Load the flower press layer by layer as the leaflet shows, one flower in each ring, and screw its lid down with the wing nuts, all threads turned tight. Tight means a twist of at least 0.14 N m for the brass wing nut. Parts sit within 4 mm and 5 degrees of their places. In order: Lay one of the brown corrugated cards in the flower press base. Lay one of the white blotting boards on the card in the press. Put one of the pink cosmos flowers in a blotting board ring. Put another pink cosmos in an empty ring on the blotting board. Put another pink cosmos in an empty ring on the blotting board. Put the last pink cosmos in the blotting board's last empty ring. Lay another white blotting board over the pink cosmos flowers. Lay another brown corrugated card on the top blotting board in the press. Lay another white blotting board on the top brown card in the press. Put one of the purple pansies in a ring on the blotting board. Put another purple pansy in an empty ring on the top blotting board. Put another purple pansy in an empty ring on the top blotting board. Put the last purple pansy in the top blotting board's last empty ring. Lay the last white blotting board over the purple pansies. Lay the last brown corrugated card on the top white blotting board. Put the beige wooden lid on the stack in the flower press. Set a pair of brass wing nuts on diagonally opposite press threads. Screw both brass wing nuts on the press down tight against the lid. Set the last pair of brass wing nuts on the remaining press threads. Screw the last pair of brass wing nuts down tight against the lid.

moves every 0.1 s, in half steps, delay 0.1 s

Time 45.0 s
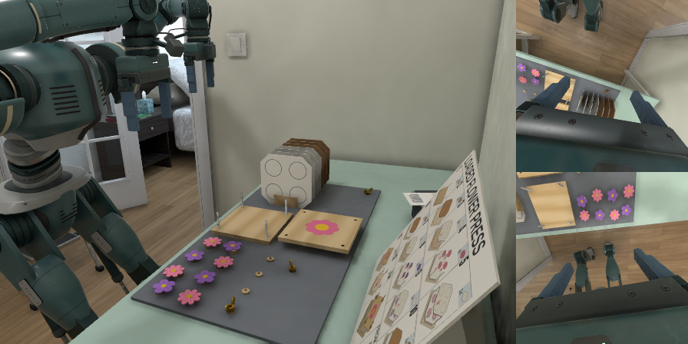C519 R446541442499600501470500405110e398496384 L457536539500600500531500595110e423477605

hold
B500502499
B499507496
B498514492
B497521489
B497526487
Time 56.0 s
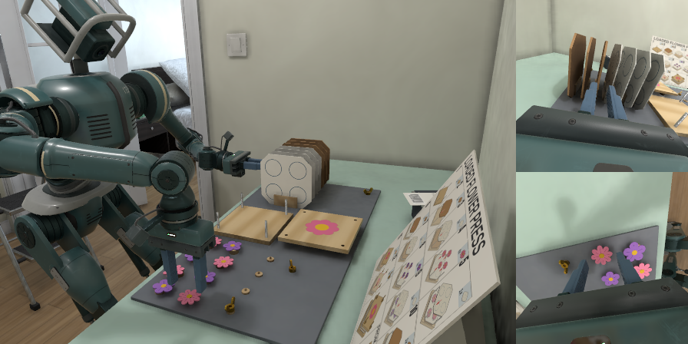C519 R464608399500600501409500542052e390541407 L504596539591500458458501409019e427601631

L505500504497502501500
L512498507
L510498506499502502500
hold
hold
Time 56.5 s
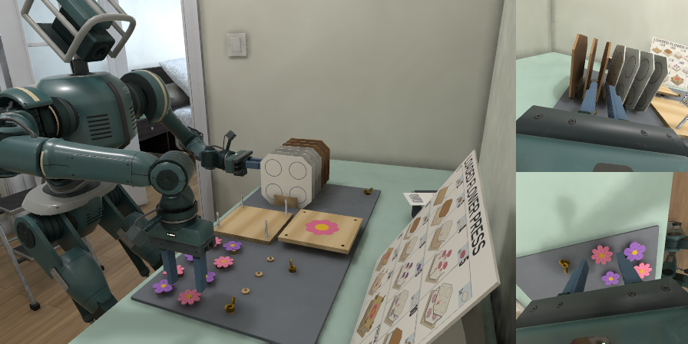C519 R464608399500600501409500542052e390541407 L506596540590500457457500410019e427599633

hold
L518502492
L535502484
L538500481
L530500484
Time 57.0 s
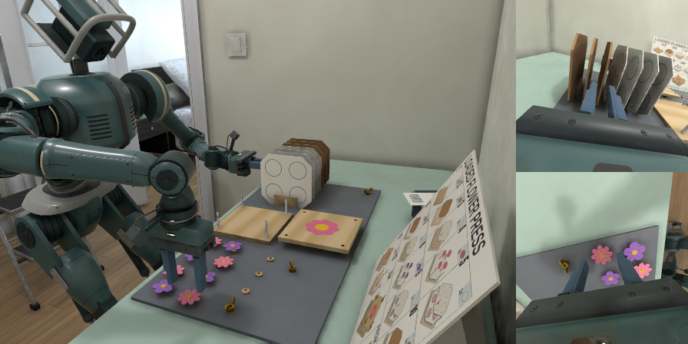C519 R464608399500600501409500541052e390541407 L510596538590500457457500410019e430600630

L517502490
hold
L500498500
L499498502500500500481
hold
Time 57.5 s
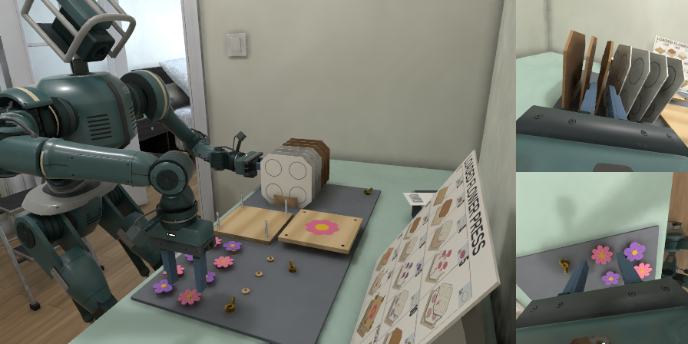C519 R464608399500600501409500541052e390541407 L514596536590500457457500410019e433601627

L500500500
hold
L500494500
L500460500
L501422498
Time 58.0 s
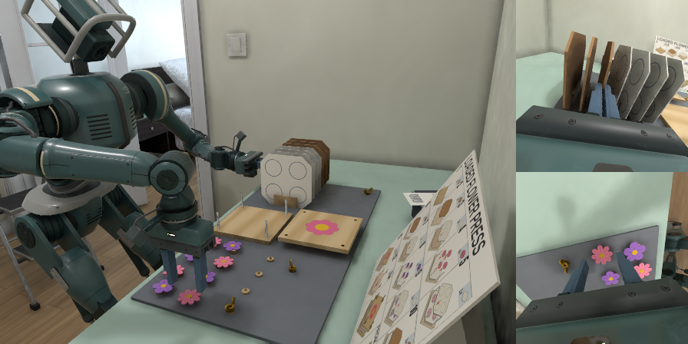C519 R464608399500600501409500541052e390541407 L514596536590500457457500410003e433601628

L501400498
L500394500
L502392501
L501396498
L498410495497498501500
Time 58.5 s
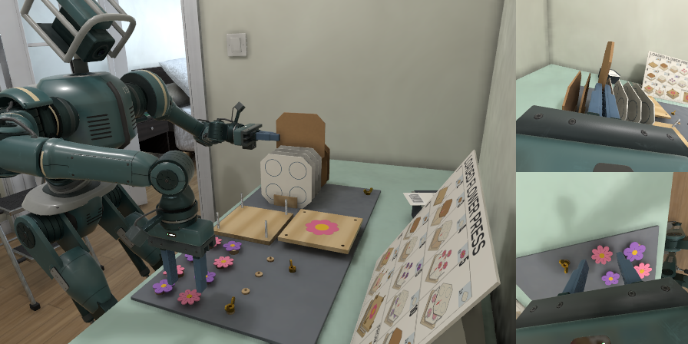C519 R464608399500600501409500541052e390541407 L514570536590500457457500410003e445591629

L494430489494498504500
L485462472485496511500
L478490459475494518500
L473502450472492521500
L472506447471492523500e510550396
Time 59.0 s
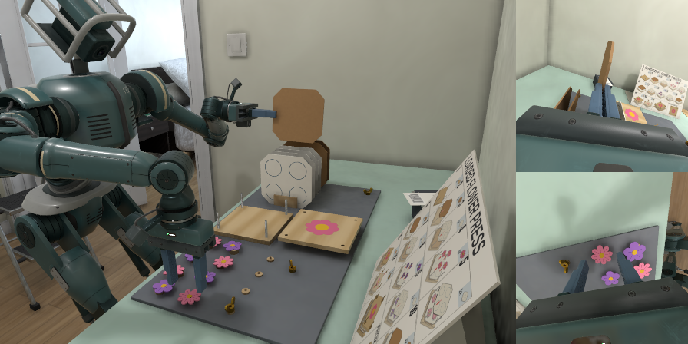C519 R464608399500600501409500541052e390541407 L511555530592503460461487409003e456591617

L472506447469492522500
R500502500 L471506449471492523500
L469508448471492523500
L471510449472492521500
L470514451472492521500
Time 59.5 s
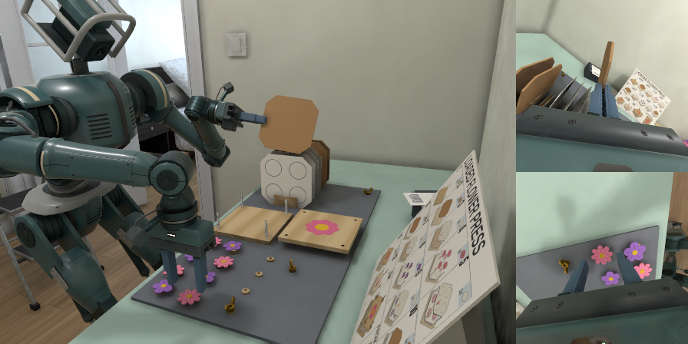C519 R464608399500600501409500541052e390541407 L503557516593513465474455415003e457602589

L469518455471492523500
L470524457471492523500
L469528459472492521500
L470532462472492521500
L470536464471492523500
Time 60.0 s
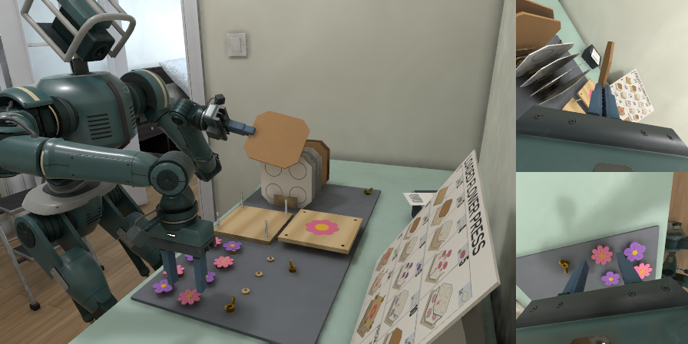C519 R464608399500600501409500541052e390541407 L495562503592523467492430429003e450607569

L469540465471492523500
L470542468472492521500
L470544468472492521500
L470544468471492523500
L470544468471492523500
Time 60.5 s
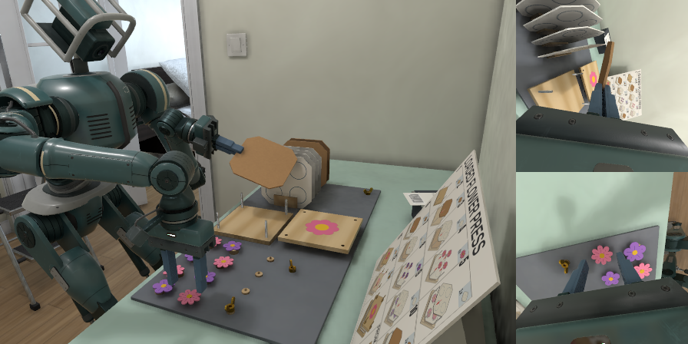C519 R464608399500600501409500541052e390541407 L486573494588533466514414452003e437613560

L470546468472492521500
L475550466475494518500e472512499
L482552465478494517500e486508507
L490554466483496515500e492506510
L495550470487496510500e492504508
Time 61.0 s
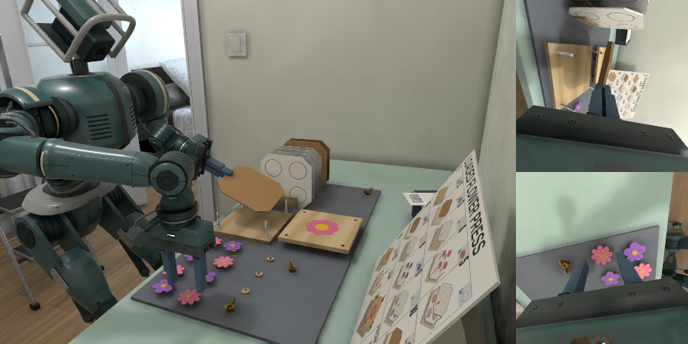C519 R464608399500600501409500541052e390541407 L479587485584541463534409476003e427617558

L499532482493498506500e495504507
hold
hold
hold
L508508497499500497500
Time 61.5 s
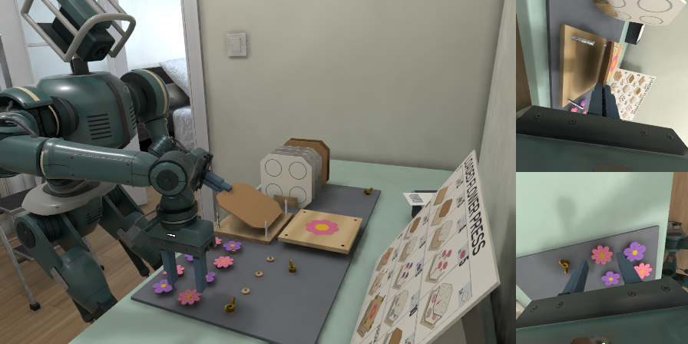C519 R464608399500600501409500541052e390541407 L479594481582543462539410482003e425617559

L516516493
L514516493
L509510495500502500511
L505506498
hold
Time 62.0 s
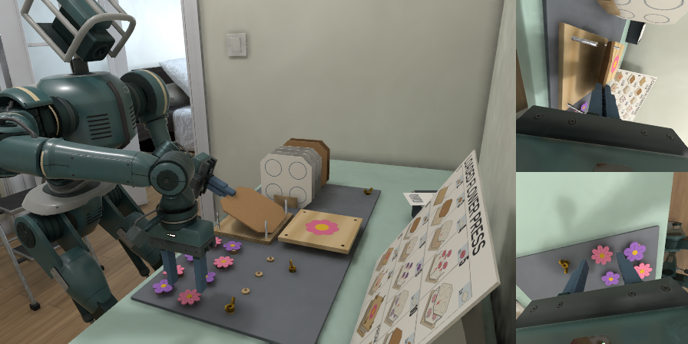C519 R464608399500600501409500541052e390541407 L481597479582542461538409482004e426618561

hold
L497502501
L495518502
L492534503
L490538504
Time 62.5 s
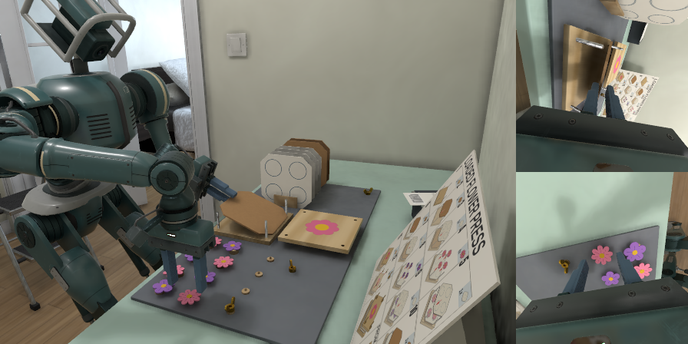C519 R464608399500600501409500541052e390541407 L481600479582542461538409482014e426618562

L490536504
L492530503
L489520506
L473504517
L462492530501500498500
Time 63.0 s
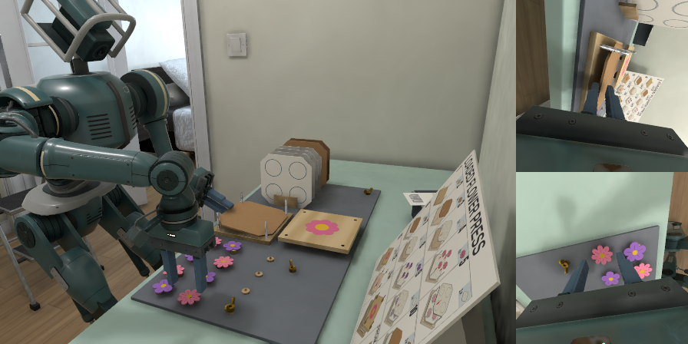C519 R464608399500600501409500541052e390541407 L478607481582542461538409482014e422620567

L472488532508502492500
L486488529515504489500
L500486526522506483500
L507486525527506481500
L513486527528506479500
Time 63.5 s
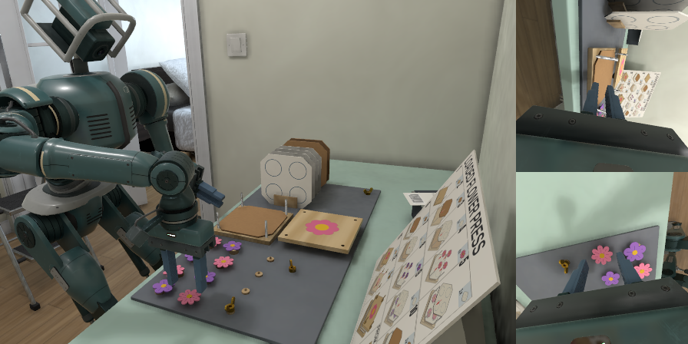C519 R464608399500600501409500541052e390541407 L473604489585538463527409469014e421621573

L511486526529508477500
L511486526529508477500
L512486524528506479500
L512488524528506479500
L514490523528508479500
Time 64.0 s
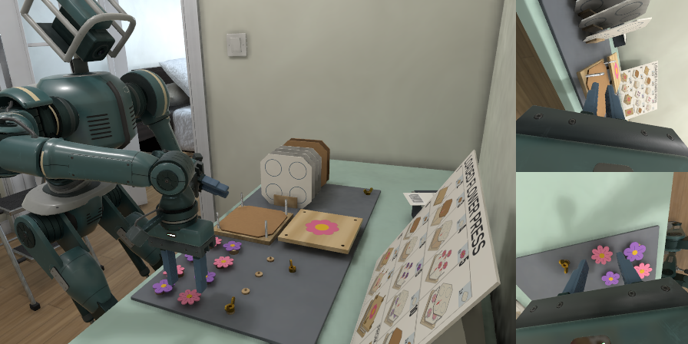C519 R464608399500600501409500541052e390541407 L476600496590529467506418444014e429620580

L515490521526508478500
L515490521526508478505
L517492522528508479500
L518494520528508479500
L518494518529506477500
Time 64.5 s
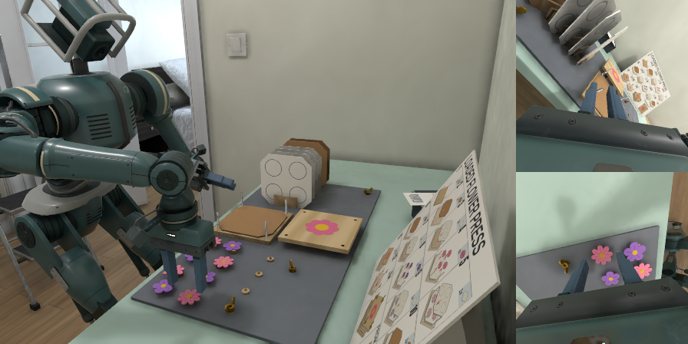C519 R464608399500600501409500541052e390541407 L480598502592520466486436424019e436616589

L521494517527506477500e534478533
L521498517528508479500
L523498518528508479500
L522498515528508479500
L524498516528508479500
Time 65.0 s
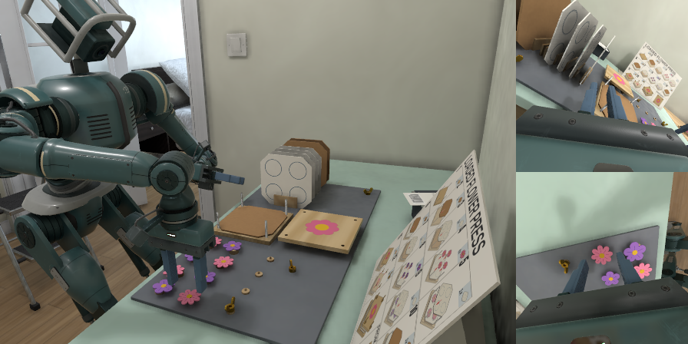C519 R464608399500600501409500541052e390541407 L486597507593509464469463412019e444610598

L524498516528508479500
L522500515527508477500
L522500515526506478500
L522498515525506480500
L514500508516504487500
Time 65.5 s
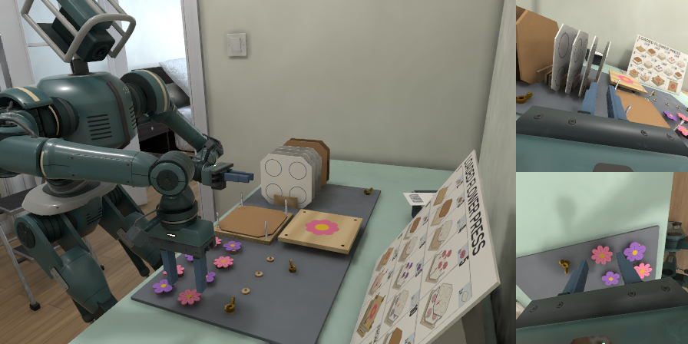C519 R464608399500600501409500541052e390541407 L492596512591500459459494409019e450603608

L504502502506502496500
hold
hold
L518500494
L536500487
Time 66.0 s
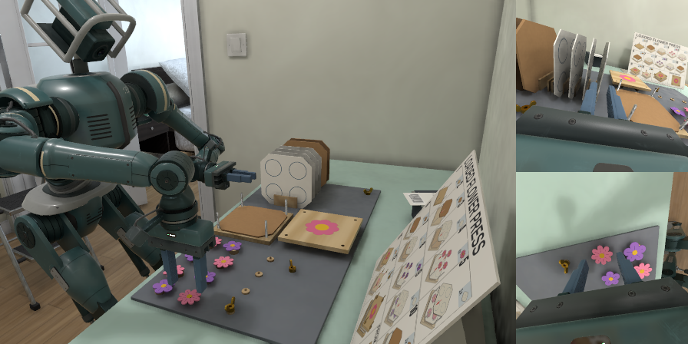C519 R464608399500600501409500541052e390541407 L494597512590499457457500410019e451601610

L541500485501500503500
L532500485
L519500491
hold
hold
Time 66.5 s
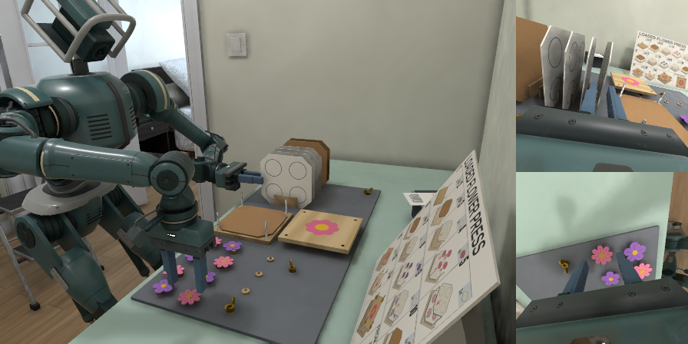C519 R464608399500600501409500541052e390541407 L502597509590500457457500410019e454600607

L499500502500500500481
hold
L500500500
hold
hold
hold
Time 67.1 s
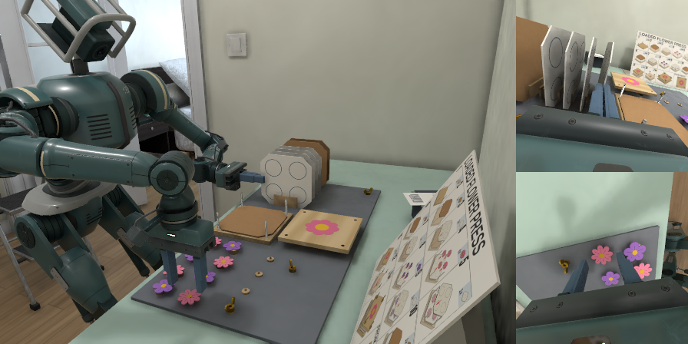C519 R464608399500600501409500541052e390541407 L502596509591500457457500409001e454600607

L497494501
L484468507
L474440511
L473440508496498505500
L478456500490496509500e509498484
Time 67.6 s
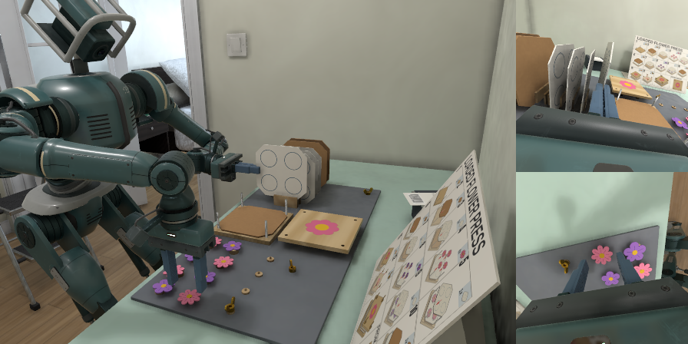C519 R464608399500600501409500541052e390541407 L498588511591501458458500409001e454599608

L484474491481496514500e504508474
L488484486473494517500
L489488485472492521500
L488488482472490521500
L488490482472492521500
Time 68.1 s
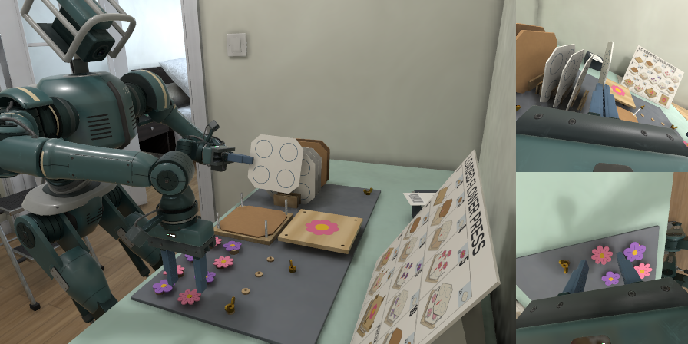C519 R464608399500600501409500541052e390541407 L494582508592507462465475410001e455602600

L488492482472492521500
L488492482471492523500
L487494479471492523500
L487496479472492521500
L486500481472492521500
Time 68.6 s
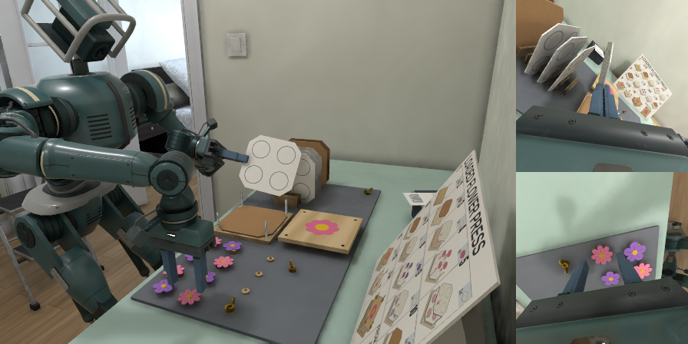C519 R464608399500600501409500541052e390541407 L490580502593517466480445419001e451608586

L485504479472492521500
L485504479472490521500
L485504479472490521500
L485508479472492521500
L485508479472492521500
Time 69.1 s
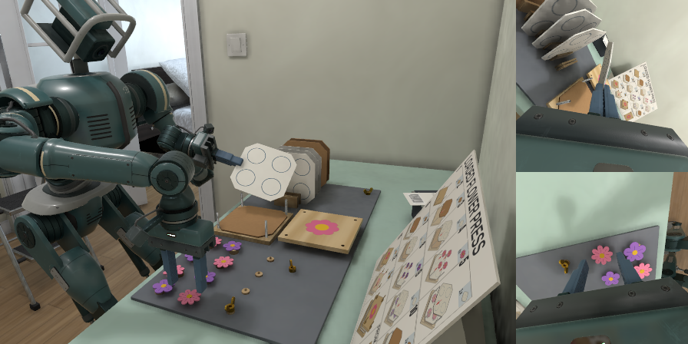C519 R464608399500600501409500541052e390541407 L486581496591527468500423436001e444612574

L483506478472492521500
L483508478472492521500
L486510477472492521500
L486510477472492521500
L486512477472492521500
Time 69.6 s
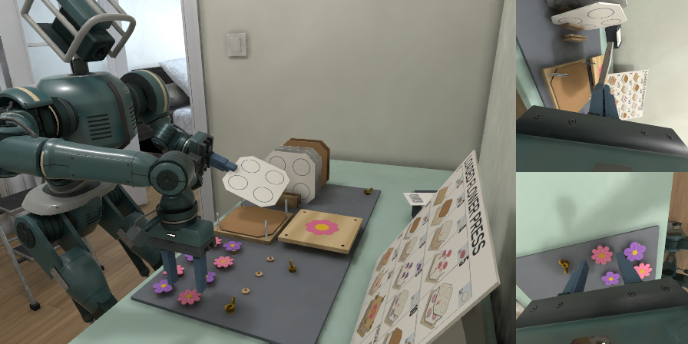C519 R464608399500600501409500541052e390541407 L482583490587536466521411459001e435615564

L488518476475494518500
L488528471479496515500
L491538468482496512500
L496542468487496510500
L498528480493498506500
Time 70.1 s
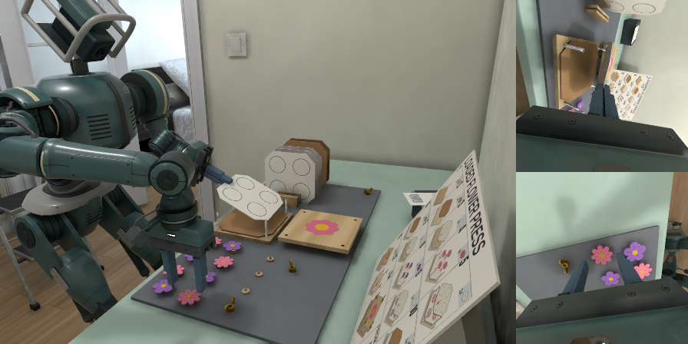C519 R464608399500600501409500541052e390541407 L479591483583542463537409480001e427617559

hold
hold
L500500500
R500502500 L502502501
R502516501 L508506497
R502530501 L514512493499502497500
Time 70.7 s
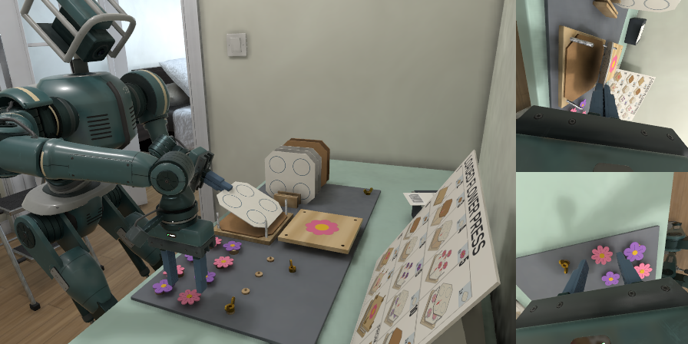C519 R464609399501600501409500542052e390541407 L479593481582543462539410482001e425618559

R501532503 L513514490
R501524503 L509512495
R500512500
hold
L500500500
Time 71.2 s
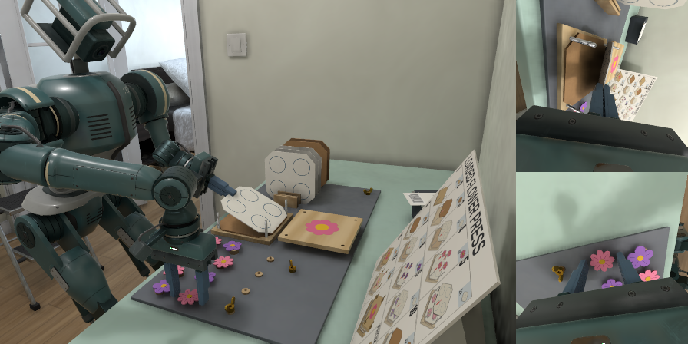C519 R464615400500600501409500541052e391544408 L482596479582542461538409482001e426618560

R500500500500500500489 L500500500500500500513
hold
hold
hold
R501494503 L500502500
R505468513 L495516502
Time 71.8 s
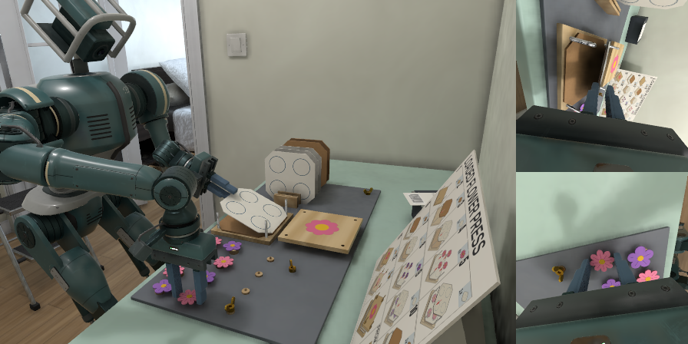C519 R464615400500600501409500541042e391544408 L482596479582542461538409482014e426618560

R513440527e508464506 L491532505
R523430549e519460512 L490538504
R533438566 L490536504
R542462582 L491528505
R547484591 L489520506
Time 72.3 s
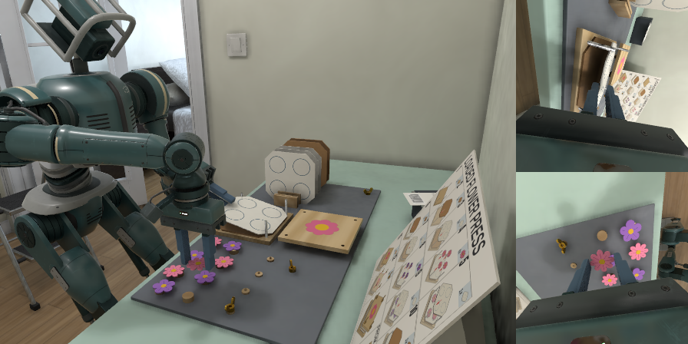C519 R469601410500600501409500541042e394537410 L479604480582542461538409482014e423619565

R548498593 L474504515
R548500593 L460492529501500498500
R548500593 L471488533508502492500
R549500596 L489488532516504487500
R550502594 L502486531522506483500
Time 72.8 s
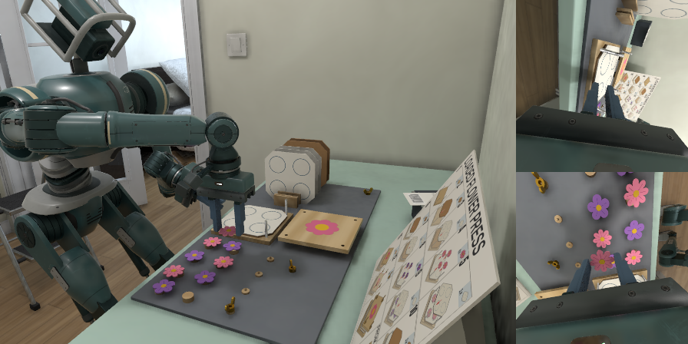C519 R483599435500600501409500542042e409536421 L473605486583541462535409480014e419621571

R548500593 L509486530527508481500
R548500593500500500500 L514486530528508479500
R547500595 L513486531528506479500
R547502595 L513486531528506479500
R547506591 L514488530528508479500
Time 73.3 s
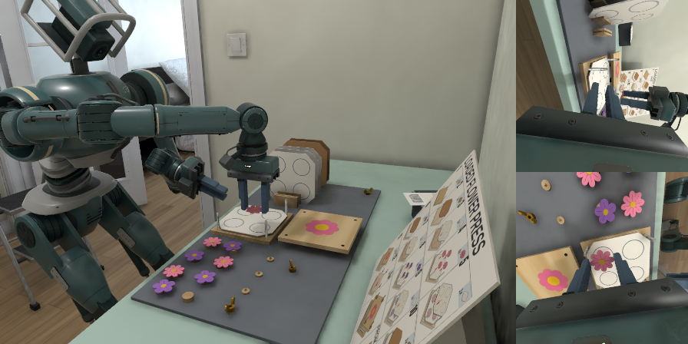C519 R496599461500600501409499542042e424538440 L475601494587534465517412456014e426620578

R537528572 L516490528526508478500
R527548550 L517490527527508477505
R516554524 L518490525529506477500
R507550509 L520492525528506479500
R501532503 L520496525527508481500
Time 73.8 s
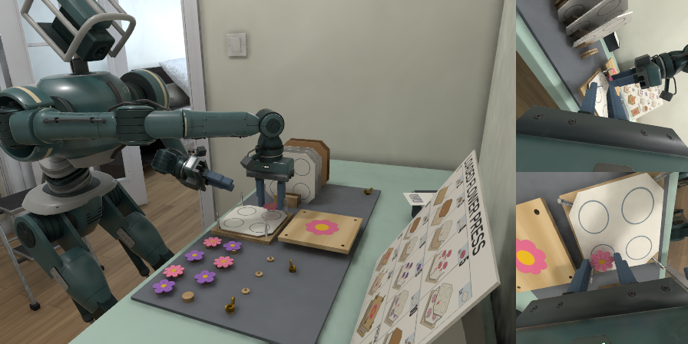C519 R505607478500600501409500542042e432545460 L479598502591524467495426433019e434617588

L521496524528508479500e534478542
L522496524526508478500
R501498498 L525498523526508478500
L525498523528508479500
L523498523528506479500
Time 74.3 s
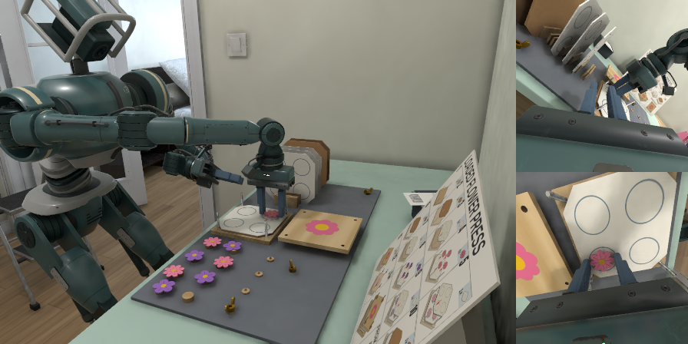C519 R505611479500600501409500541042e432547461 L485597509593514465477448418019e442611600

L524498521528506479500
L524500521528508479500
L523500523528508479500
L523498523527508477500
L523498523526508478500
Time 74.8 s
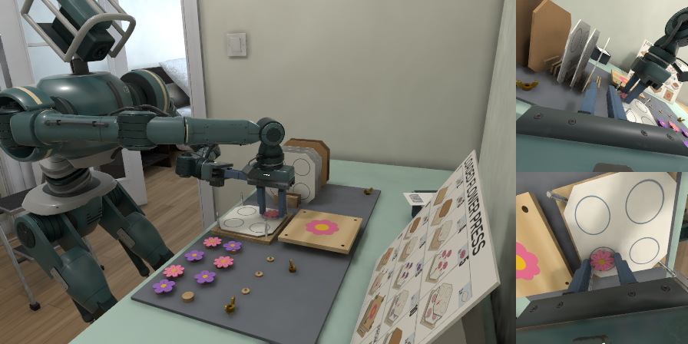C519 R505611479500600501409500541042e432547461 L492596515592505461463478410019e447603611

L522500520525506480500
L514500512516504487500
hold
hold
hold
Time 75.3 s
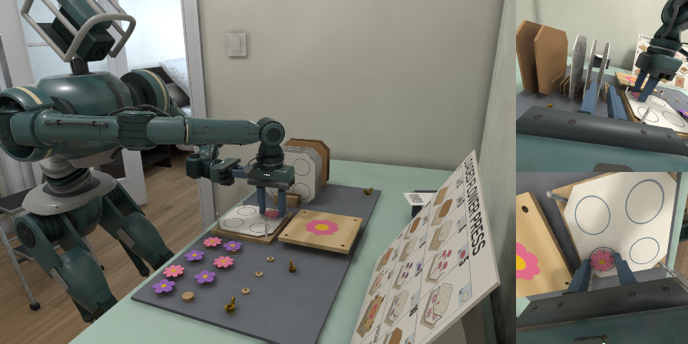C519 R505611479500600501409500541042e432547461 L497596519590499457457500410019e449597618

R499502502497500501500
hold
R499502502
R498502499500500500510
hold
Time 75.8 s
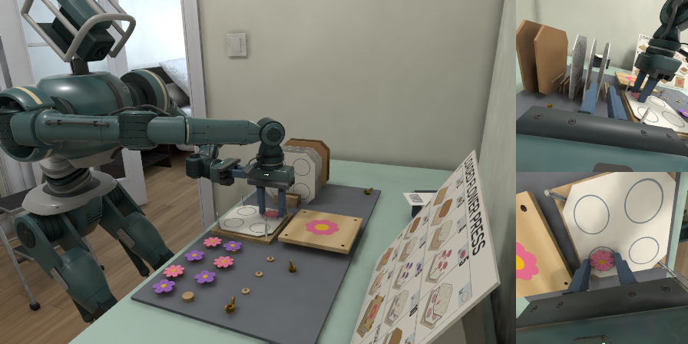C519 R505612479500600500409500541042e432547462 L496596519590499457457500410019e449597618

hold
hold
hold
R500490500
R497482497500496500500
R480486481500484500500
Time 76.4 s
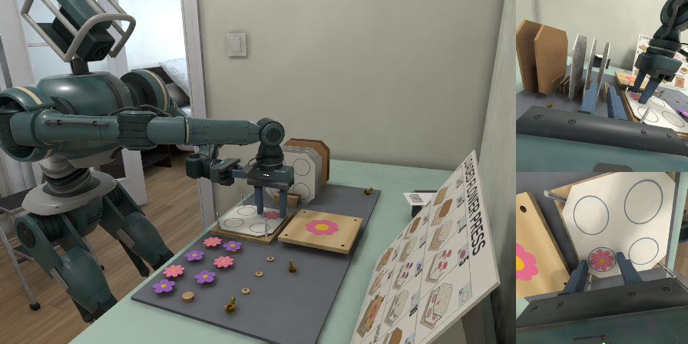C519 R505611479500600500409500541052e432547461 L496596519590499457457500410019e449597618

R458494465500472500500e474474416
R447496456500468500500
R443498455500466500500
R445498456500466500500
R447498456499466502500
